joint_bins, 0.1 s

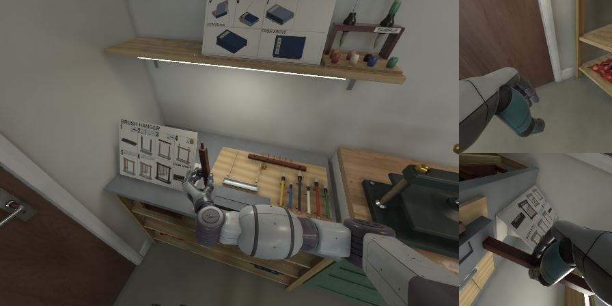R joints 48 26 -82 119 -35 -71 -4, 583 81 971, 91 -34 -22, 35 94 -1, 17, tips 20 39 153, 28 77 154, 5 77 154. L joints -6 24 -43 67 -42 -61 155, 215 324 365, 25 1 -97, -25 -97 -7, 40, tips 21 -27 153, 30 -88 154, 6 -88 155. Torso joints 553. Base. Camera 130 -2 1537, 72 -2 -70, -3 -100 0

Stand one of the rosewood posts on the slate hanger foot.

128 128 128 128 128 128 128 6 127 122 132 128 132 130 128 131 129 128 128 128 128 128 128 128 86 128 128 128 128 128 128 128 128 128 128 128 128 128
